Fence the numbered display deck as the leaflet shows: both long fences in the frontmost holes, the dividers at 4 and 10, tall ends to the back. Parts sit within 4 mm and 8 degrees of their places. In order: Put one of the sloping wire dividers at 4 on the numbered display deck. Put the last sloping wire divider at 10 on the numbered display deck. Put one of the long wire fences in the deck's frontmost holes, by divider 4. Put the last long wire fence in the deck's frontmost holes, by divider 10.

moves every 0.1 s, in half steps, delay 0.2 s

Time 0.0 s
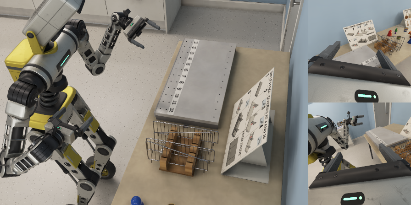C545 R407742488541513590590508458110e333781459 L477743605574513434434537434110e398793624

hold
B504500494
B514500479
B525499461
L506502496 B533498449
B535498447
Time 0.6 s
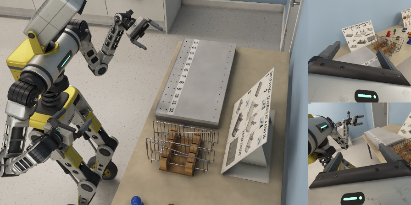C545 R408742484546513588588508453110e333781459 L485742596569513429430537439110e407793620

R498500498 B530499455
R498500500 B520500470
hold
L496498504
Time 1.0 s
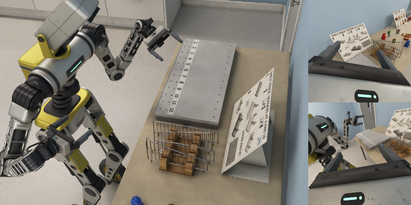C545 R410742473558513581580509441110e332781460 L503743573559513420423537449110e428793608

hold
R502500500
hold
hold
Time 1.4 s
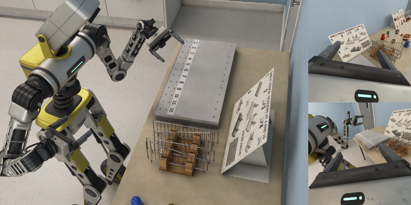C545 R410742474557513581581509441110e332781460 L502743574559513421423537449110e427793608

hold
hold
L502500496500502500500
L501500490498504500500
L503500482498508498500
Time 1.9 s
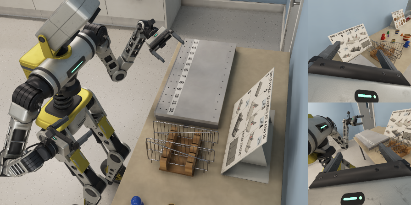C545 R410742473557513581581508441110e332781459 L502743574559513420423537449110e428793608

L504500472496510498500
L506498464496514498500e521500481
L507498454496518498500e527500476
L507496444494522496500e529498474
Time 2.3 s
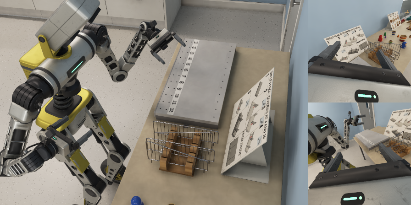C545 R410742473557513581581508441110e332781459 L503742568553510416419537454110e430793606

L504494434494526496500e531496472
L502492424494528494500e534494468
L497490414494532494500e536494464
L493488404496536492500e540490462
